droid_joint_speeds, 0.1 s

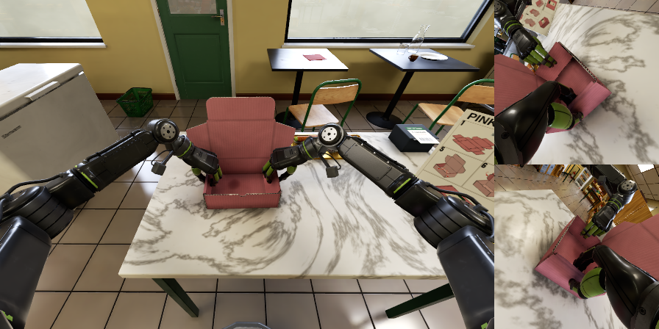R joints 63 33 -62 74 103 -66 -67, 549 -88 61, 13 18 -98, -6 98 17, 15, tips 16 35 123, 24 65 126, 6 64 125, -10 42 60, -22 40 54. L joints 67 36 -66 78 94 -72 -62, 543 139 51, 15 7 -99, 7 99 8, 5, tips 15 -41 124, 23 -62 124, 5 -59 125, -11 -43 56, -22 -42 50. Torso joints 375. Base. Camera 106 1 548, 72 1 -69, 1 -100 0

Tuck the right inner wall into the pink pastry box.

[-0.03, 0.00, 0.02, -0.02, 0.03, 0.00, -0.04, 1.00, 0.004, 0.013, -0.010, 0.000, 0.000, 0.000, 0.000, 0.000, 0.000, 0.000, 0.000, 0.000, -0.002, 0.010, -0.008, 0.00, 0.00, 0.00, 0.00, 0.00, 0.00, 0.00, 1.00, 0.000, 0.000, 0.000, 0.000, 0.000, 0.000, 0.000, 0.000, 0.000, 0.000, 0.000, 0.000, 0.000, 0.000, 0.000, 0.000, 0.000, 0.000, 0.00]
